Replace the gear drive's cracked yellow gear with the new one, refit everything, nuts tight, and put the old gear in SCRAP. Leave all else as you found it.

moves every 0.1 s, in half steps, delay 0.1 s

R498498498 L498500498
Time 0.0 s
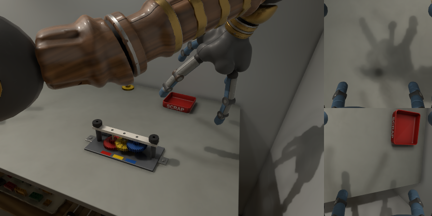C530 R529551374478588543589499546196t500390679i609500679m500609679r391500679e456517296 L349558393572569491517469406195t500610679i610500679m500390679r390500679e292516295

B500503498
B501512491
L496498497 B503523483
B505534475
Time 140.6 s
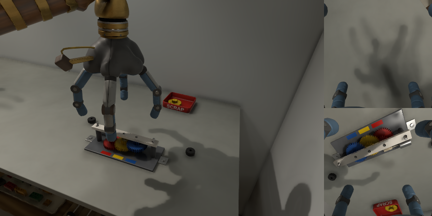C530 R475563356500600500494500600158t500409679i587500679m500586679r413500679e395514293 L326558411563569463479469407195t500610679i610500679m500390679r390500679e235516344

R464496534500458500500t500508500i489500500m500489500r511500500
R462498534500458500500t500508500i489500500m500489500r511500500
R462498534500460500500t500508500i488500500m500488500r512500500e504500501
R462498534500460500500t500509500i488500500m500488500r512500500
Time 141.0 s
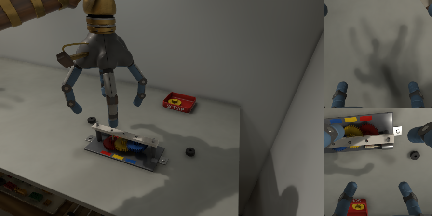C530 R467563364500600500462500592135t500419679i574500679m500573679r426500679e393514294 L326559411563569463479469407195t500610679i610500679m500390679r390500679e235516344

R464498534502458500500t500509500i488500500m500488500r512500500
R462498534502458500500t500509500i488500500m500488500r512500500
R462500534500458500500t500511500i488500500m500488500r512500500
R462502534500458500500t500512500i487500500m500487500r513500500
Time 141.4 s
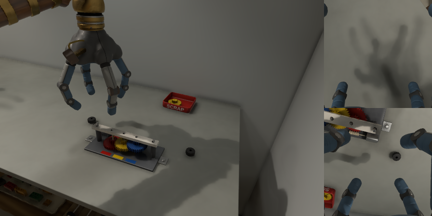C530 R459563372500600500434500576110t500430679i560500679m500559679r440500679e393514294 L326558411563569463479469407195t500610679i610500679m500390679r390500679e235516344

R464506532500458500500t500512500i487500500m500487500r513500500
R469518529500458500500t500512500i487500500m500487500r513500500
R474530524502460500500t500512500i487500500m500487500r513500500
R479538517502460500500t500512500i487500500m500487500r513500500
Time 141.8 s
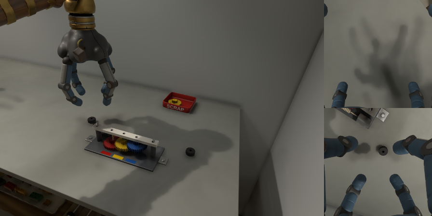C530 R452565380500600499413501550081t500444679i545500679m500544679r455500679e393514296 L326559412563569463479469407195t500610679i610500679m500390679r390500679e235516344

R484542509500458500500t500512500i487500500m500487500r513500500
R491540507502458500500t500513499i494500499m500493499r507500499
R495536503502458500500t500513500i494500499m500495499r506500499
R496530499500458500500t500512500
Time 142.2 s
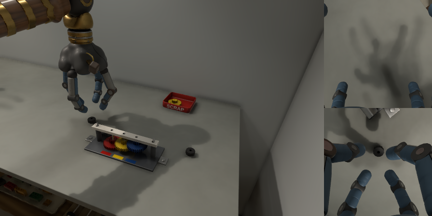C530 R448575383500600500401500516048t500462679i530500679m500530679r470500679e392515296 L326558412563569463479469407195t500610679i610500679m500390679r390500679e235516344

R498524498500462500500t500501499i494500498m500494498r506500498
R498514498502478498500t500506496i486500494m500486494r514500494
R498502498502492498500t500502500i499500500m500499500r501500500
Rt500510497i492500496m500492496r508500496
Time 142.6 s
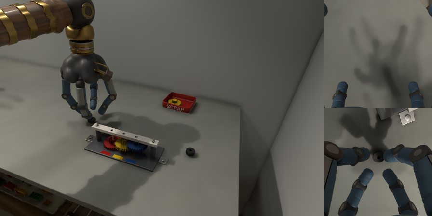C530 R448580383500600500400500494036t500469677i524500677m500524677r476500677e392515295 L326559412563569463479469407195t500610679i610500679m500390679r390500679e235516344

Rt500514495i486500492m500486492r514500492
Rt500499502i506500503m500506503r494500503
Rt500494504
Rm500514507r486500507
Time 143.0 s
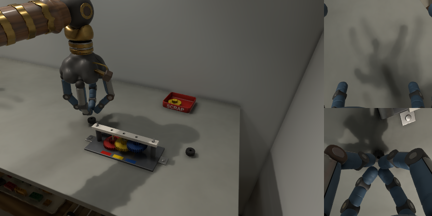C530 R448580383500600500400500493021t500478676i518500674m500518675r483500675e391515295 L326559411563569463479469407195t500610679i610500679m500390679r390500679e235516344

hold
hold
R498514498
R498528498
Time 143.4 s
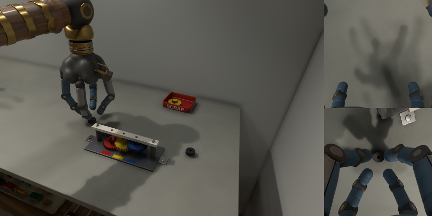C530 R448580383500600500400500493036t500472679i527500679m500527679r473500679e391515295 L326558411563569463479469407195t500610679i610500679m500390679r390500679e235516344

R498532498
R498530498
R498518498
hold
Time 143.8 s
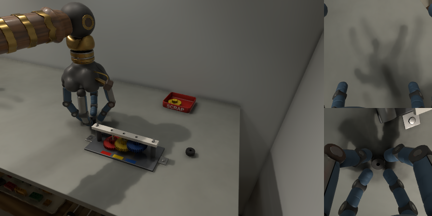C530 R448587383500600500400500493036t500472679i527500679m500528679r473500679e391515295 L326559412563569463479469407195t500610679i610500679m500390679r390500679e235516344

hold
Rt500503500i497500500m500497500r503500500
Rt500505500i495500500m500495500r505500500
Rt500505500m500495500r505500500
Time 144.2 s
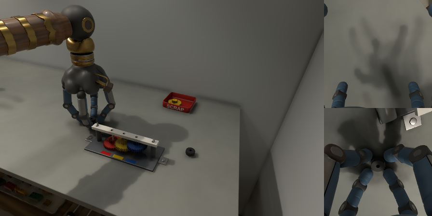C530 R448587383500600500400500493033t500474679i526500679m500527679r474500679e391515295 L326559411563569463479469407195t500610679i610500679m500390679r390500679e235516344

Rt500505500i495500500m500495500r506500500
Rt500505500i495500500m500495500r506500500
Rt500505500i495500500m500495500r506500500
Rt500503498i495500497m500495497r506500497
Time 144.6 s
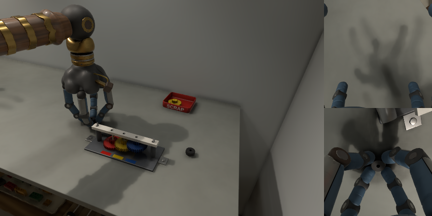C530 R448587383500600500400500493023t500479679i522500680m500522680r479500680e391515295 L326559411563569463479469407195t500610679i610500679m500390679r390500679e235516344

Rt500510493i484500490m500484490r516500490
Rt500517489i474500483m500474483r526500483
Rt500519488i472500482m500472482r528500481
Rm499473483r527499482
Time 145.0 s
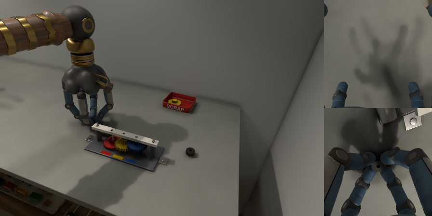C530 R448588383500600500400500493019t500481678i520500678m501519678r481501678e391515295 L326559412563569463479469407195t500610679i610500679m500390679r390500679e235516344

Rr526499483
Rt500518490i472502483
R498498500m498474484r526498484
hold
R498496500
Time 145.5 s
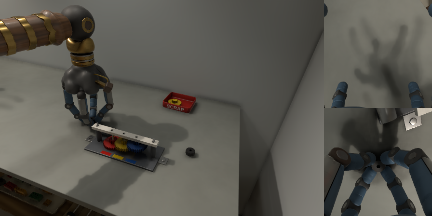C530 R448588383500600500400500493019t500481678i520500678m501519678r482501678e391515295 L326558411563569463479469407195t500610679i610500679m500390679r390500679e235516344

R500484498500496500500
R500470498500492500500
R501450496500490500500
R504432490500490500500
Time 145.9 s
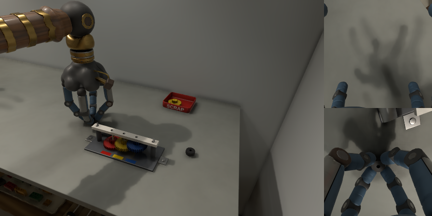C530 R448584383500600500401500490019t500481678i520500678m501519678r482501678e391515295 L326559412563569463479469407195t500610679i610500679m500390679r390500679e235516344

R513424470500488500500e510498490
R525430450500488500500
R535456429500488502500
R541482416498488502500
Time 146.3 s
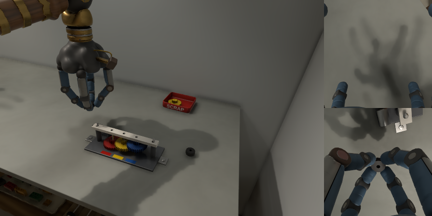C530 R451569377501600501402501481019t500481678i520500678m501519678r482501678e391515292 L326559412563569463479469407195t500610679i610500679m500390679r390500679e235516344

R540496422498488500500
R533502437498490500500
R519510463498492500500i473502482m497474483r526497483
R504516487500492500500
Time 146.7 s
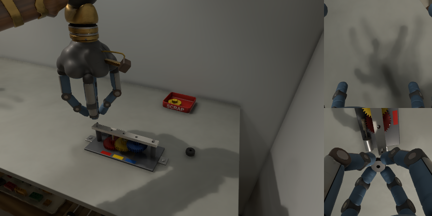C530 R460567361500600501404500473019t500481678i520500678m501519678r482501678e386516289 L326558411563569463479469407195t500610679i610500679m500390679r390500679e235516344

R498512498
R498502498
Ri474501483m499474484r527499483
hold
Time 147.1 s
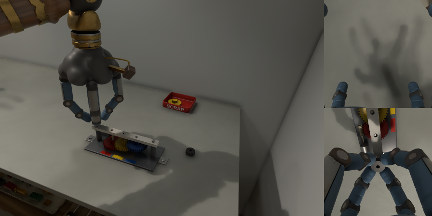C530 R461570359500600501405500469019t500481678i519501677m499519678r481499678e386517288 L326559412563569463479469407195t500610679i610500679m500390679r390500679e235516344

hold
R498504498
R498508498
R498510498
R498508498
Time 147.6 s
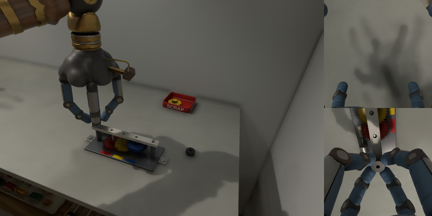C530 R461571359500600500405500469019t500481678i519501677m499519678r481499678e385517288 L326559411563569463479469407195t500610679i610500679m500390679r390500679e235516344

R498508498
R498508498t500518489i474501484m500475485
R498504498
hold
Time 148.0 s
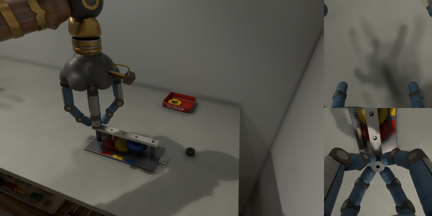C530 R461573359500600501405500469019t500481678i519501677m499519678r481499678e385517288 L326559412563569463479469407195t500610679i610500679m500390679r390500679e235516344

hold
R498500498498540500500
R498500498498580500500
R498500498500594500500
R496500497500596500500
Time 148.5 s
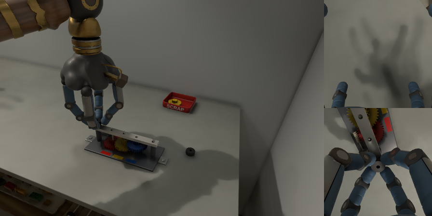C530 R461573359500600500400500498019t500481678i519501678m500519678r481500678e384517289 L326559412563569463479469407195t500610679i610500679m500390679r390500679e235516344

R496500497500596502500
R498500498500596502500
R496500497500596500500
R496500497500596500500
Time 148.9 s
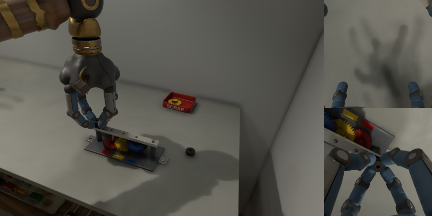C530 R461573359500600500424500565019t500481678i519500678m500519678r481500678e384517290 L326559411563569463479469407195t500610679i610500679m500390679r390500679e235516344

R496500497500596502500
R496502497500596502500
R496502497500596502500
R496500497500596502500
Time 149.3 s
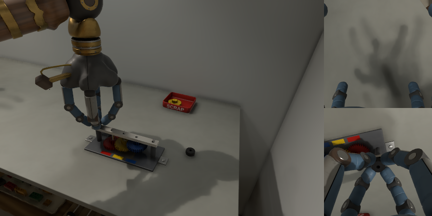C530 R461573359500600501487499599019t500481678i519501678m500520678r481500678e383517290 L326559411563569463479469407195t500610679i610500679m500390679r390500679e235516344

R496500497500596500500e507498497
R496502499500596500500
R498502498500596502500
R498500500500594502500
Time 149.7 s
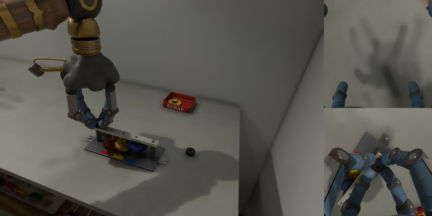C530 R461573359501600500556499583019t500481678i519501678m500520678r481500678e383517290 L326558411563569463479469407195t500610679i610500679m500390679r390500679e235516344

R498502500500594500500
R498502498500596500500
R498500498500596500500
R498502498500596500500
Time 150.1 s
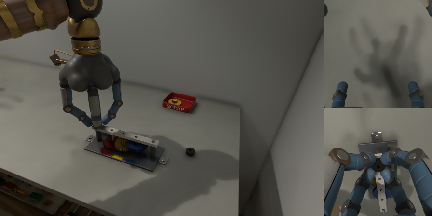C530 R461573359500600500597500525019t500481678i519500678m500520678r481500678e382517291 L326559411563569463479469407195t500610679i610500679m500390679r390500679e235516344

R498502498502596500500
R498502498502596500500
R498502498500596502500
R498502498500596502500
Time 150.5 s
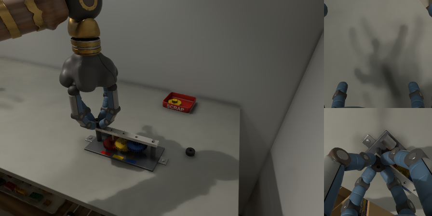C530 R461573359500600500589500454019t500481678i519500678m500519678r481500678e382517291 L326559411563569463479469407195t500610679i610500679m500390679r390500679e235516344

R498502498500596500500
R498502498500596500500
R498502498500596500500
R498502498500596500500t500510494i485500492m499485492r516499491
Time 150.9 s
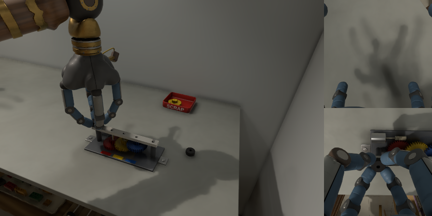C530 R461573359500600500527500404019t500481678i519500678m500519678r481500678e382517292 L326559411563569463479469407195t500610679i610500679m500390679r390500679e235516344

R498502498500596500500t500501499i498500499m500498499r502500499
R498502498500586500500t500499500i501500500m500501500r499500500
R498502498500550500500t500499500i501501500m500502500r499500500
R498502498500516500500t500499500i502501500m500502500r498500500
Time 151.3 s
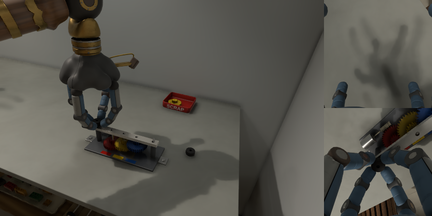C530 R461573359500600500467500406022t500479678i521500678m501520678r480501679e381517292 L326558411563569463479469407195t500610679i610500679m500390679r390500679e235516344

Rt500498500i502501500m500502500r498500500
Rt500494500i506500500m500505500r493500500
Rt500493500i505500500
Rt500496500m499504500
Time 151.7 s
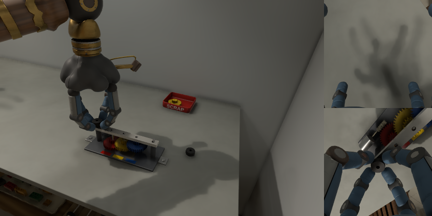C530 R461574359500600500460500408027t500477678i524500678m501523678r477501678e381517292 L326559412563569463479469407195t500610679i610500679m500390679r390500679e235516344

R500498498500494500500m499503501
R500498498500460500500t500500501
R498498500500424500500
R498498500500408500500r500499500
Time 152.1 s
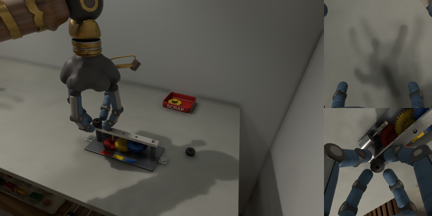C530 R461573359500600500473500404036t500472678i527500678m500527679r472501679e381517292 L326558411563569463479469407195t500610679i610500679m500390679r390500679e235516344

R498496498500406500500e509500495
R498496498500406500500
R500498498500406500500
R498498500502406500500
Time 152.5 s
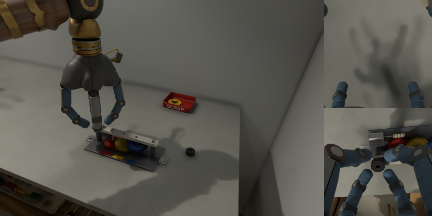C530 R461573359500600500543500410036t500472679i527500678m500528679r472500679e382517292 L326559411563569463479469407195t500610679i610500679m500390679r390500679e235516344

R498498500502406500500
R498498500500406498500
R498498498500406498500
R498498498500406500500
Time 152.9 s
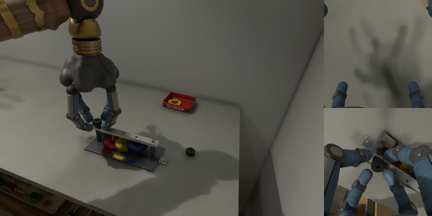C530 R461573359500600500592500461036t500472679i527500678m500528679r472500679e382517291 L326558411563569463479469407195t500610679i610500679m500390679r390500679e235516344

R498498498500406500500
R498498500500406500500
R498498500500406500500
R500496500500406500500e511498494
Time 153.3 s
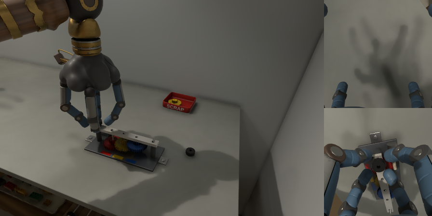C530 R461573359500600500595500532036t500472679i527500678m500528679r472500679e382517291 L326558411563569463479469407195t500610679i610500679m500390679r390500679e235516344

R500496498500406500500
R499498496500406500500
R498498500500406500500
R498498500500406498500
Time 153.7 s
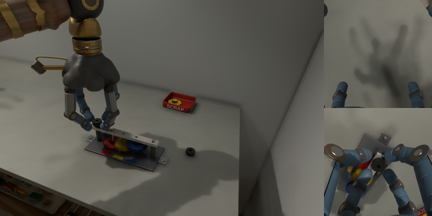C530 R461573359500600500549500587036t500472679i527500678m500528679r472500679e383517290 L326558411563569463479469407195t500610679i610500679m500390679r390500679e235516344

R498498500500406498500
R498498498500406500500
R500496498500406500500
R498498500500406500500
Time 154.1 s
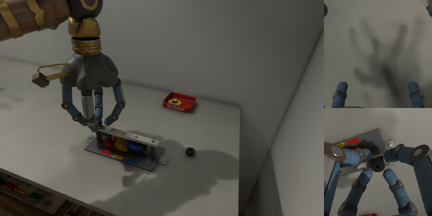C530 R461573359500600500479500598036t500472679i527500678m500528679r472500679e383517290 L326559411563569463479469407195t500610679i610500679m500390679r390500679e235516344

R498498500500406500500
R498498498502406500500e507500493
R498496498502408498500
R498496498500408498500
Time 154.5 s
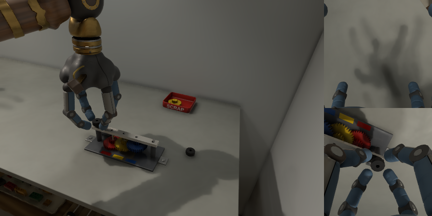C530 R461573359499600500419499559036t500472679i527500678m500528679r472500679e384517289 L326559412563569463479469407195t500610679i610500679m500390679r390500679e235516344

R498498500500406500500t500506500i496500501m500495500r504500501
R498498500500406500500
R498498498500414498500t500506500i495500500m500495500r505500500
R498498498500450498500t500506500i494500500m500494500r507500500
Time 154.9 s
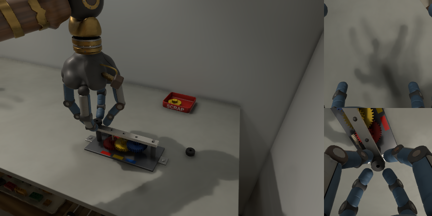C530 R461572359500600500401500483027t500477679i525500679m500524679r475500680e385517289 L326559411563569463479469407195t500610679i610500679m500390679r390500679e235516344

R498498498500484500500t500506500i494500500m500495500r506500500
Rt500501500i494500500m500494500r506500500
Rt500503498i498500499m500497499r504500498
R496500499500510500500t500511494i487500493m500486492r515500492
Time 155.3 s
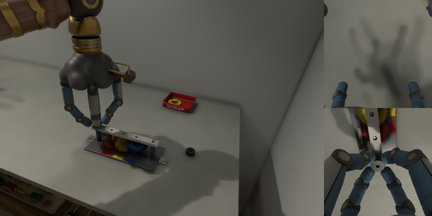C530 R461572359500600500405500469022t500480681i520500680m500521680r478500681e385517289 L326558411563569463479469407195t500610679i610500679m500390679r390500679e235516344

R498500500500546500500t500519490i477500486m500476485r525501485
R498500500500580500500t500523486i471500480m500470480r531501479
R498498498500592500500t500522487i471501481m499471481r529499481
R498498498500594500500m498471481
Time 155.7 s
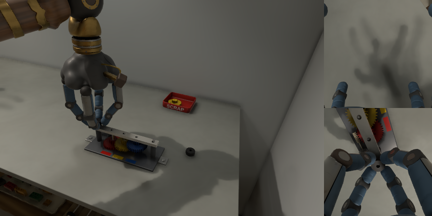C530 R461573359500600500400500501019t500481679i519499679m501519679r481501679e384517289 L326559411563569463479469407195t500610679i610500679m500390679r390500679e235516344

R498498498500594500500r528497482e504498499
R498498498500594500500i472502482m497471482
R498498498500594500500
R498498498500594500500
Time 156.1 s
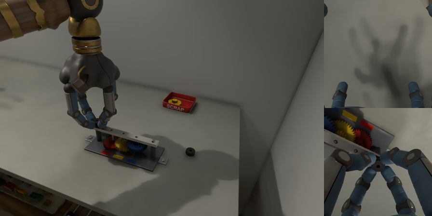C530 R461573359500600500426500567018t500482679i519499679m502519679r481501679e384517289 L326558411563569463479469407195t500610679i610500679m500390679r390500679e235516344

R498498498500596500500
R498498500500596500500
R498498500500594500500i472503481m496471481r528496482
R498498498500594500500
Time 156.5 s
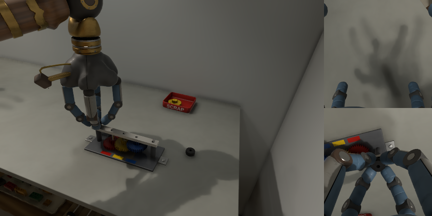C530 R461573359500600500490500599018t500482679i519499679m501519679r481501679e383517290 L326559411563569463479469407195t500610679i610500679m500390679r390500679e235516344

R498498498502594500500
R498498498502594500500
R498498498500594502500
R498498498500594502500
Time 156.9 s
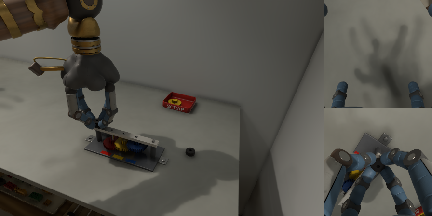C530 R461573359500600500558499581018t500482679i519500678m500520679r481500679e382517291 L326559412563569463479469407195t500610679i610500679m500390679r390500679e235516344

R498498498500594500500
R498498498500594500500
R498498498500594500500
R498498498500594500500
